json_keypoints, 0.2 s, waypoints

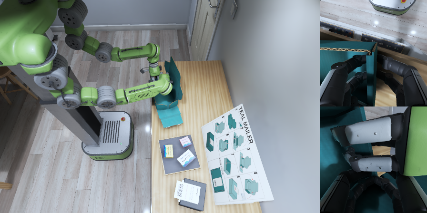R 545 88 921, 7 77 -64, 0 64 77, 0, tips 19 4 140, 18 10 148, -18 5 146, -18 -5 145. L 483 81 873, 5 -22 -97, -21 95 -22, 3, tips 18 10 144, 18 -9 143, -18 -8 143, -18 11 144. Base. Camera 495 -696 1867, 1 51 -86, 100 -3 -1
{"right": {"points": [537.0, -4.4, 997.8, 544.8, 81.4, 913.7, 544.9, 94.2, 929.1], "thumb": [18.8, 4.3, 140.3], "index": [18.4, 10.5, 148.4], "middle": [-18.4, 5.0, 146.5], "ring": [-18.4, -4.8, 145.2]}, "left": {"points": [477.2, 107.2, 990.0, 480.7, 92.2, 870.4, 485.7, 69.9, 875.6], "thumb": [18.3, 10.5, 143.8], "index": [18.4, -9.0, 142.5], "middle": [-18.4, -8.5, 143.1], "ring": [-18.4, 10.9, 143.6]}, "base": [0.0, 0.0, 0.000]}

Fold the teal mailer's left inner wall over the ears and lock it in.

{"right": {"points": [536.0, -3.6, 988.5, 543.4, 81.1, 903.3, 543.5, 94.1, 918.5], "thumb": [18.8, 3.3, 142.4], "index": [18.4, -11.5, 139.4], "middle": [-18.4, -11.0, 139.5], "ring": [-18.4, 6.2, 140.2]}, "left": {"points": [477.3, 106.8, 988.0, 480.8, 89.7, 868.8, 485.1, 70.7, 873.4], "thumb": [18.3, -3.5, 136.8], "index": [17.4, 9.0, 133.5], "middle": [-19.4, 8.5, 135.1], "ring": [-19.4, -11.1, 131.6]}}
